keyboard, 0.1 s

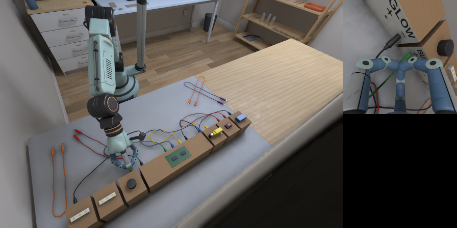R -123 597 215, 31 80 -51, -56 -28 -78, 0, tips 0 -9 133, 6 3 129, -7 6 133. Base. Camera 636, 5 78 63, 100 -6 0

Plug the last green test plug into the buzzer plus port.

> d1 s1 k2 l1 z9 middle 1 0 0
